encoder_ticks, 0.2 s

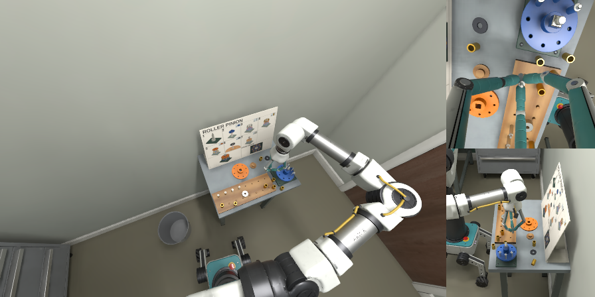R joints -36 110 51 105 -76 89 40, 491 -352 910, 0 1 -100, -98 18 0, 6, tips 0 -8 199, 9 5 199, -9 5 199. Torso joints 218. Base. Camera 195 -26 1724, 50 -12 -86, -24 -97 0
1642,3298,2625,3240,1187,3066,2501,6,0,-8,199,9,5,199,-9,5,199,218,0,0,2048

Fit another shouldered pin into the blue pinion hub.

1662,3263,2605,3156,1164,3097,2411,0,0,-1,196,-1,0,195,1,0,195,218,0,0,2048
